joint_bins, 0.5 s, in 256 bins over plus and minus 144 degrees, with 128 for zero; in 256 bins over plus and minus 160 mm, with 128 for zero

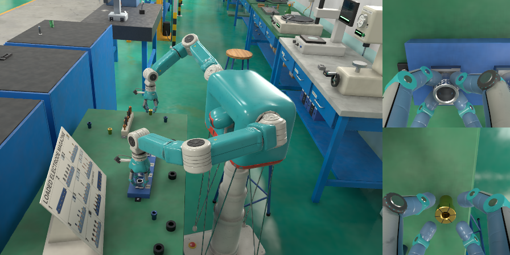R joints 49 105 -78 109 -82 56 -13, 318 -548 35, 0 2 -100, -89 -45 -1, 37, tips 0 -25 123, 25 0 123, 0 25 123, -26 0 123. L joints 85 32 -85 81 -90 76 2, 498 92 47, 1 -1 -100, 45 -90 1, 18, tips 0 15 122, 16 0 122, 0 -17 122, -16 0 122. Torso joints 459. Base. Camera 672 1128 936, -30 -81 -51, -95 31 7

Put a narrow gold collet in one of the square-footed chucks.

128 128 128 128 128 128 128 67 128 131 128 126 128 128 128 125 128 131 128 128 128 128 128 128 128 128 128 6 128 131 132 132 128 134 128 124 135 124 128 135 128 128 128 128
